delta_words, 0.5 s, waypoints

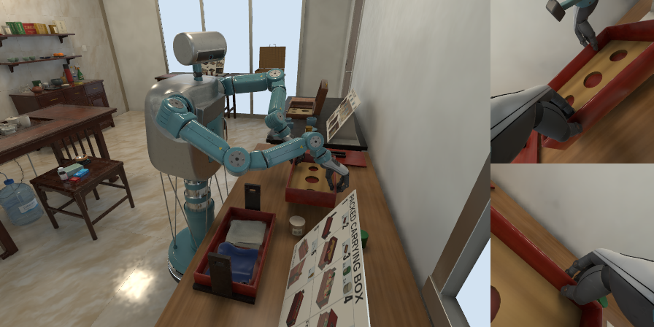R 336 554 824, 0 100 0, 95 0 -30, 2, tips 18 38 124, 28 54 125, 5 56 124. L 218 554 1049, 0 100 0, -96 0 29, 2, tips 15 -38 124, 20 -55 125, 4 -55 125. Base. Camera 664, -1 47 88, 100 3 0

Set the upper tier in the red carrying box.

R left 71 up 97 near 20 ccw 1 close 2t501527487i491483491m500493497 L left 74 up 98 near 25 ccw 1 close 2t503474488i500516493m501509495 B500500500
